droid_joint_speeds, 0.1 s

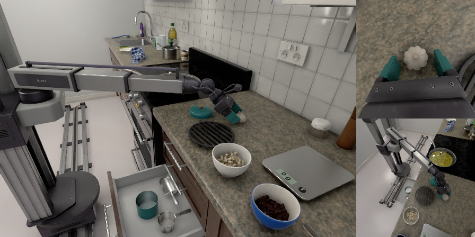R joints 32 225 225 -15 -41 -161, 872 -553 467, 55 -55 -63, -70 -71 0, 78. Torso joints 585. Base. Camera 313 -1168 905, 35 79 -50, 91 -41 0

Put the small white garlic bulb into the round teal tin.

[0.01, 0.021, 0.021, 0.02, -0.05, -0.03, 0.19, -0.011, 0.000, 0.000, 0.00]
